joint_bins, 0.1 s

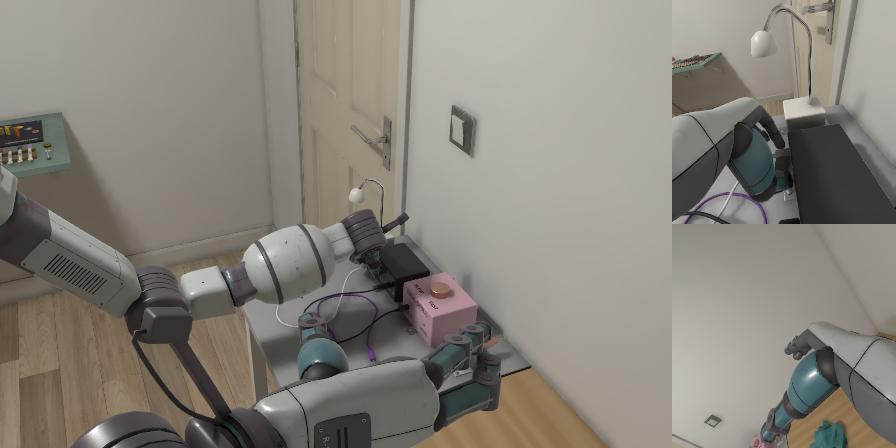R joints 33 68 3 121 -95 44 -101, 629 -306 611, 30 92 -26, 95 -31 2, 119, tips 21 -14 152, 30 130 154, 6 130 155. L joints 42 14 13 67 -37 -86 104, 748 623 36, 32 19 -93, 44 -90 -3, 6, tips 22 -40 133, 27 -77 137, 9 -56 79. Torso joints 551. Base. Camera 541 -752 994, 8 85 -51, 99 -10 -1

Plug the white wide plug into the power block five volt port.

128 128 128 128 128 128 128 255 128 128 128 128 128 128 128 128 128 126 126 131 135 125 120 131 29 128 128 128 128 129 128 128 129 130 128 128 128 128
